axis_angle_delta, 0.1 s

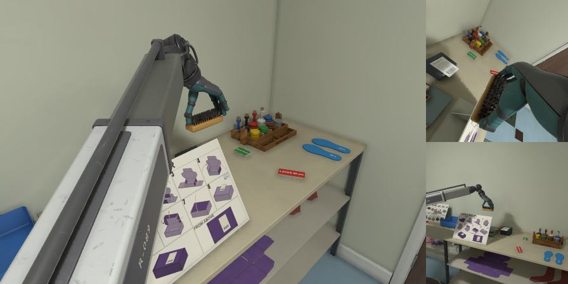R 548 -603 362, 0 1 -100, -1 -100 -1, 93, tips 15 -13 120, 21 108 117, 4 108 120, -12 104 119, -28 101 99. Base. Camera -43 -91 675, 65 -60 -46, -68 -73 -2

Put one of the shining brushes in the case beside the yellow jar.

position: 0.1 0.0 0.0; rotation: 0.60 0.80 0.11 0.1; gripper: 9.2; thumb: -0.1 0.8 0.1; index: -0.1 -1.4 0.4; middle: 0.0 -0.2 0.0; ring: 0.0 0.0 0.0; little: 0.0 0.1 0.0
base: 0.0 -5.4 0.0
